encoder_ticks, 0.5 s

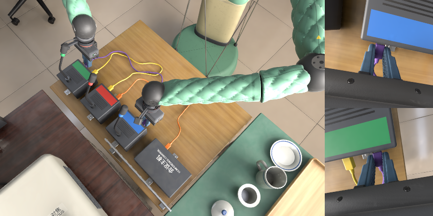R joints 97 63 -111 113 -107 70 -107, 746 -382 48, 23 -8 -97, -33 -95 0, 15. L joints 93 24 -106 90 -99 65 -129, 871 -18 48, 24 -8 -97, -33 -95 0, 15. Torso joints 567. Camera 1124 164 1017, -33 -14 -93, -45 89 2
3149,2762,787,3329,826,2845,832,15,3109,2316,836,3071,922,2785,578,15,567

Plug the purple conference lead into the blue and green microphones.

3146,2757,789,3314,823,2837,823,0,3105,2306,838,3050,921,2780,567,0,567
